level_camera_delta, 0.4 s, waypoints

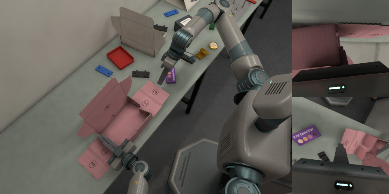R 82 924 641, -32 92 -23, -43 -35 -83, 0. L -195 964 355, -72 27 64, -61 18 -77, 2. Base. Camera 1825, 1 86 51, 100 -1 0

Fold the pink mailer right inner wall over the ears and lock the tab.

R488538495493516500501 L497504500500499501499 B501499500
